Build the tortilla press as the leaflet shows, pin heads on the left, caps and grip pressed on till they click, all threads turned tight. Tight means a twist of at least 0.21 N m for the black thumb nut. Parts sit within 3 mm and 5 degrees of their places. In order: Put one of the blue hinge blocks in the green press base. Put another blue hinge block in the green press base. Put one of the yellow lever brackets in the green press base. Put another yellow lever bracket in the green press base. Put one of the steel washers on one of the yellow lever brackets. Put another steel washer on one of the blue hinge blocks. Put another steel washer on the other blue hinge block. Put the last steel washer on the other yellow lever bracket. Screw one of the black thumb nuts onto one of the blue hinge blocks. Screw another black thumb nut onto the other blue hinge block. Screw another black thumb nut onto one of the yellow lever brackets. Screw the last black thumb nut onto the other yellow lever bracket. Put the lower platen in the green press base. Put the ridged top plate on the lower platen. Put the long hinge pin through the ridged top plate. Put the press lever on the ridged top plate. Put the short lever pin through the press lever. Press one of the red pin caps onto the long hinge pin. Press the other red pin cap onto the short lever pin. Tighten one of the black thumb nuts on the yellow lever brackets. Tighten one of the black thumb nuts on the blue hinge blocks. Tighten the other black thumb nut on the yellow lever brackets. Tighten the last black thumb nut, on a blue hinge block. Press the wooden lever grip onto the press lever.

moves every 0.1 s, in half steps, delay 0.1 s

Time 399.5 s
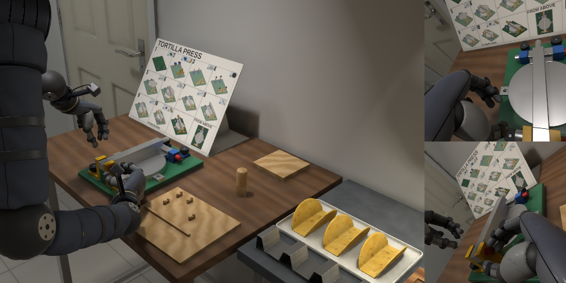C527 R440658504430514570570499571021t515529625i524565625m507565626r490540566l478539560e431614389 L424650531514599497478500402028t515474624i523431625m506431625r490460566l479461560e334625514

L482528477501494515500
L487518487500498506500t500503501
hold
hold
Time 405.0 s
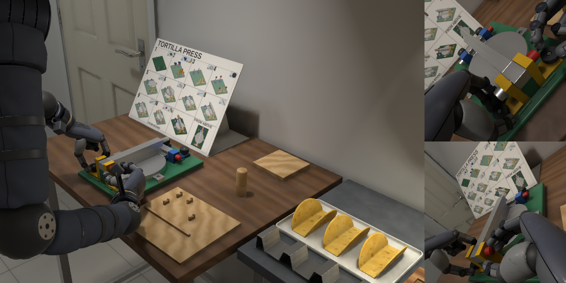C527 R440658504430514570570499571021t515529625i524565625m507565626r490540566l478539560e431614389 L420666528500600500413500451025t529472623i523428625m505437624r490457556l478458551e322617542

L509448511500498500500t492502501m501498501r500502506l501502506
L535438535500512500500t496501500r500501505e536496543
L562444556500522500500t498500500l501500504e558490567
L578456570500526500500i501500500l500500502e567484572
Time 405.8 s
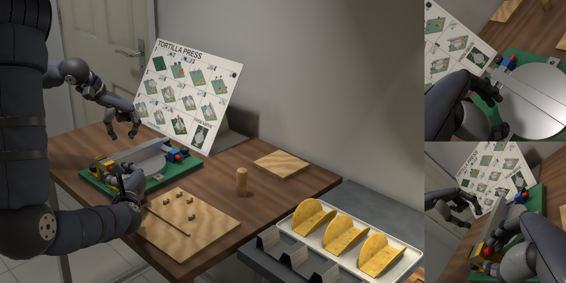C527 R440658504430514570570499571021t515529625i524565625m507565626r490540566l478539560e431614389 L441651546500600501405500468031t516476624i524430625m506430625r490460566l478461559e340613559

L583502573498528499500
L578510570501528498500
L569516560501526498500
L547524543501518498500
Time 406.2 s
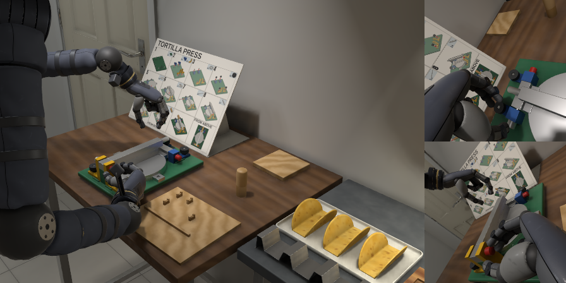C527 R440658504430514570570499571021t515529625i524565625m507565626r490540566l478539560e431614389 L459650562500600500401500489031t515476624i524430625m506430625r490460566l478461559e355606568

L527528526501510498500
L509520511500504500500
L502506501500502500500
L501500498
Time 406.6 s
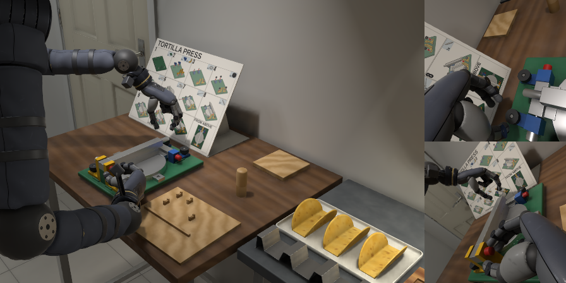C527 R440658504430514570570499571021t515529625i524565625m507565626r490540566l478539560e431614389 L466655569500600500400500499031t515476624i524430625m506430625r490460566l478461559e362604570

hold
L500504500
L501524498
L499544497
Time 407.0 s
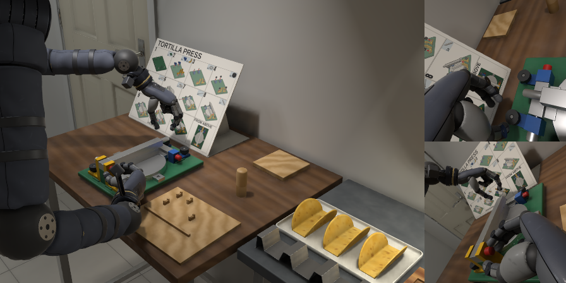C527 R440658503430514570570499571021t515529625i524565625m507565626r490540566l478539560e431614389 L466655569500600500400500499031t515476624i524430625m506430625r490460566l478461559e363604569

L499552497
L501550498
L501532498
hold
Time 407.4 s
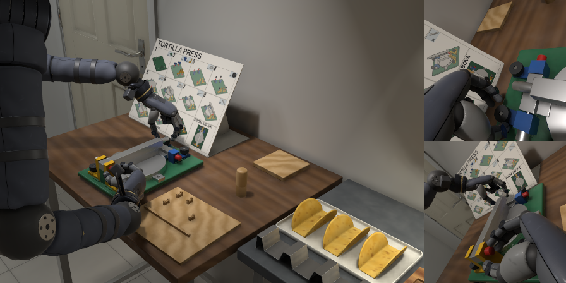C527 R440658504430514570570499571021t515529625i524565625m507565626r490540566l478539560e431614389 L466665568500600500400500499031t515476624i524430625m506430625r490460566l478461559e363606566

hold
hold
Lt500496500i500505500m500505500
hold
Lt500496500i500505500m500505500
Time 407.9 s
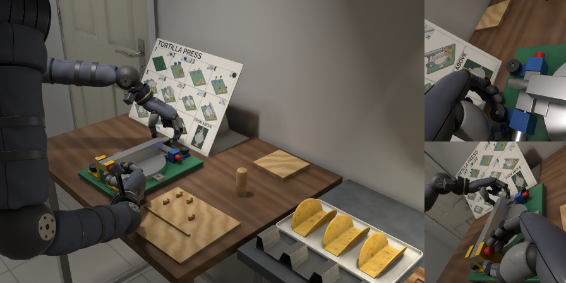C527 R440658504430514570570499571021t515529625i524565625m507565626r490540566l478539560e431614389 L466667568500600500400500499030t515476624i524431625m506431625r490460566l478461559e364607566

Lt499496500i500505500m500505500
Lt499501500i500505500m500505500
Lt499500500i499501500m500501500
Lt501488497i499506498m500505498r500500499l501500499
Lt503475492i498510496m499509495r500500497l501500497
L498500499t504468487i498515494m499514493
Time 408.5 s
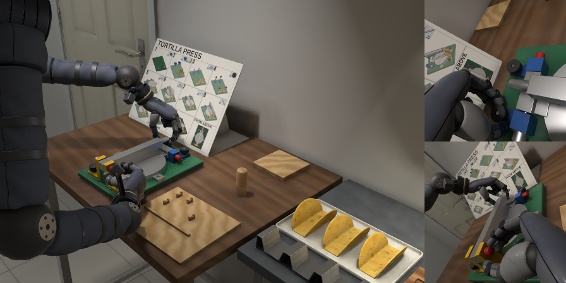C527 R440658503430514570570499571021t515529625i524565625m507565626r490540566l478539560e431614389 L467667568500600500400500499021t515473624i524436626m506437626r490460566l479461559e364607566

Lt504470488r500500497
L500498500500512500500i497516495m500514494r500500497l501499497
L502498501500538500500
L502498501500560500500i497517494r500500497
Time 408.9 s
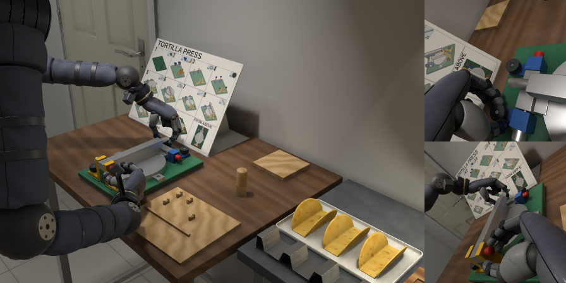C527 R440658504430514570570499571021t515529625i524565625m507565626r490540566l478539560e431614389 L466667568500600500400500502018t515470624i524436625m506438625r490460562l479461556e364606567

L500498500498572499500t501471489r500500497l500500498
L501498498499576502500
L499498497500576500500t495472488m499510495r500499497l500500498
L497498495498570499500t491472488i497519493l500499498
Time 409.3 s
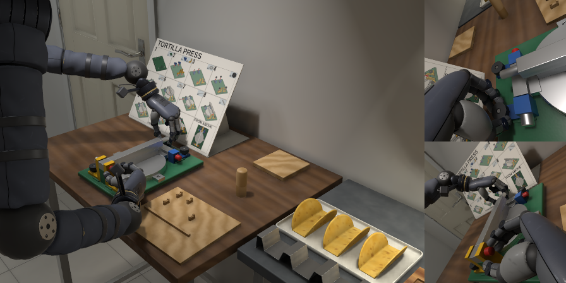C527 R440658504430514570570499571021t515529625i524565625m507565626r490540566l478539560e431614389 L467667569500600500413500549016t524469624i524435626m506441624r490460559l479460553e372600571

L498496493498558499500t488473489m500507496
L498496493500540500500t485474490i497520493r499499499
L496496494500520500500
L496496494t483474489r500498499l500499500
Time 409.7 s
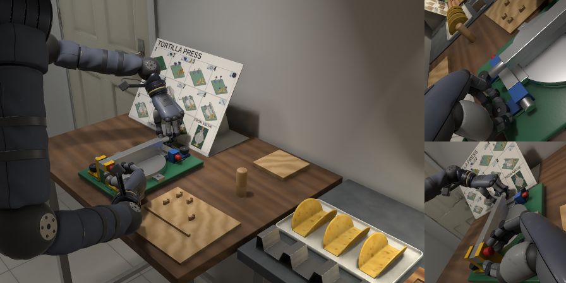C527 R440658504430514570570500571021t515529625i524565625m507565626r490540566l478539560e431614389 L467667569500600500439501579013t528467623i523435626m504443623r490459557l479459551e383596569

Lt482475488m501506497
Lt480475488
Re489502503
Re470506509
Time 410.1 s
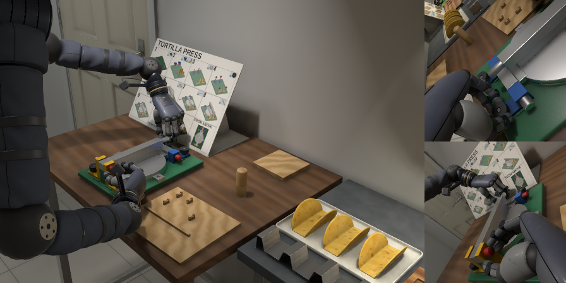C527 R440658504430514570570500571021t515529625i524565625m507565626r490540566l478539560e431614389 L467667569500600499440501580014t526468623i523434626m504443624r490457556l478458551e384595569

Re453510516
Re445512520
R498498499e443514526
Re442512529
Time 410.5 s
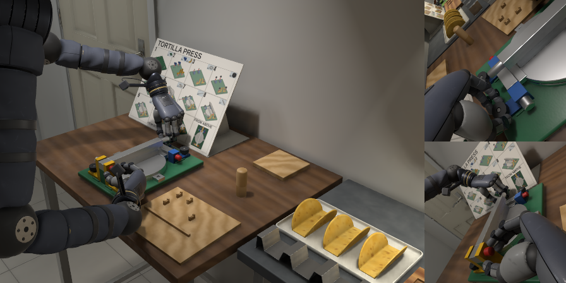C527 R440658504430514570570500571021t515529625i524565625m507565626r490540566l478539560e423616392 L467667569500600499440501580015t525468623i523434626m504443624r490457556l478458551e384595569

Re448510531
R499500497
hold
hold
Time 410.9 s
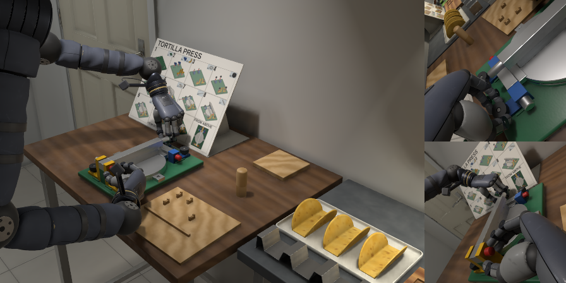C527 R440658504430514570570500571021t515529625i524565625m507565626r490540566l478539560e413618398 L467667569500600499440501580015t525468623i523434626m504442624r490457556l478458551e384595569

hold
Li498520492m502506497r499500500
L498498499500500500500
hold
hold
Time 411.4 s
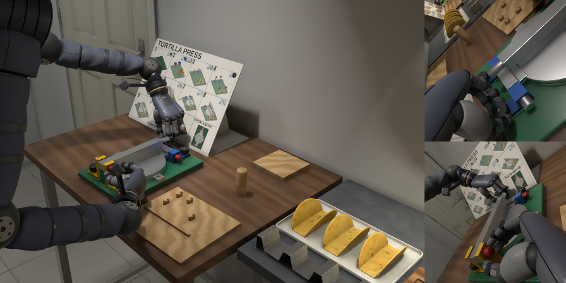C527 R440658504430514570570500571021t515529625i524565625m507565626r490540566l478539560e413618398 L467667569500600499439501580015t525468623i524434626m505442624r490457556l478458551e384595569

hold
R504482495496498494500t500495500i500505501m500505500 L497498495502498501500t493481493i499514496m500504498
R509464492487494487500 L496496492502492501500t496494499i500504499m500501500
R508460496475488475500i500504500 L496496492500486500500t500501500i500499500m500499500
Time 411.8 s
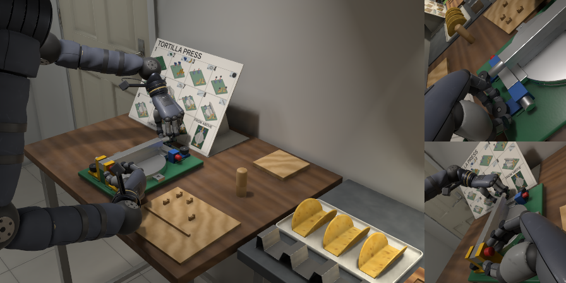C527 R440657503429516569570499571022t515528625i524565625m507566626r490540566l478539560e414618396 L467667569500600500438500578015t525468623i524434626m505442624r490457556l478458551e383596569

R503462503466484462500 L496498492499484502500t500502500i499497500m500498500
R500468506466482457500 L498498493499484502500t499503500i499496500m500496500
R498474508468482456500 L497498495500484500500t499504500i499496500m500494500
R497480510469484454500 L497498497500482500500t494505500m501490500r500502504l500502504
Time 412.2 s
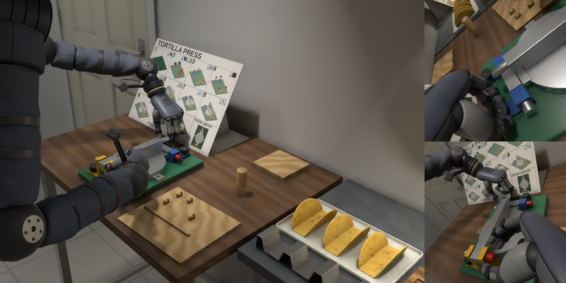C527 R442650503430547554561500579030t515524625i524569625m507570626r490540566l478539560e431612386 L467667569500600500429500570021t525472624i524431626m505440624r490457556l478458551e379597570

R496486511468484450500 L496498499500478500500t492504500i500500499r500501504l500501503
R498494512467482447500 L498484499500484500500t492502501m501495501r500502507l501502506
R500498513469482448500 L499462502i500501500
R498502512471482446500 L501444503500508500500r500501505l501501504
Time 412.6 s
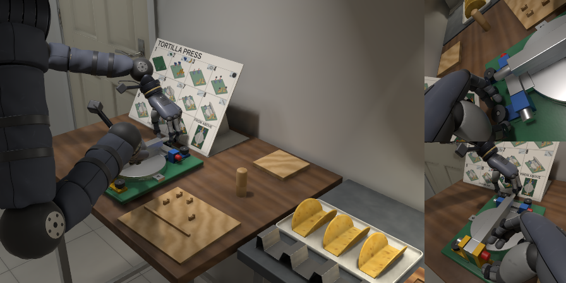C527 R441648504448580531550499586030t515524625i524569625m507570626r490540566l478539560e435615391 L466665568500600500420500561031t518477624i524430625m506430625r490459560l478460555e375598571

R497506510472482445500 L500438500500522500500t499500500r500500502
R496512507475484448500 L500450500500530500500r500500502l500500502
R496518507479484453500 L500470500498534499500
R496524505486488464500 L501492498498530499500
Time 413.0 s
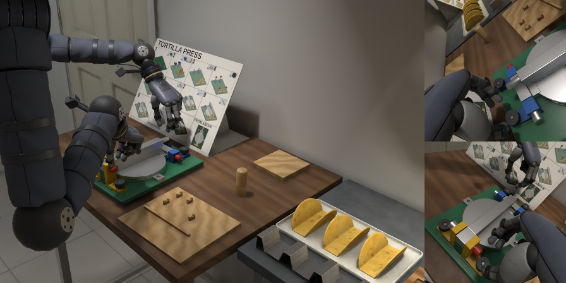C527 R442650506481598508539500592030t515524625i524569625m507570626r490540566l478539560e435620401 L467654569500600500429500570031t516476625i523430626m506430625r490460565l479461559e375594574

R499526504493492477500 L501508498500520500500
R497520501495496488500 L501512498500510500500
L500506500500504500500
hold
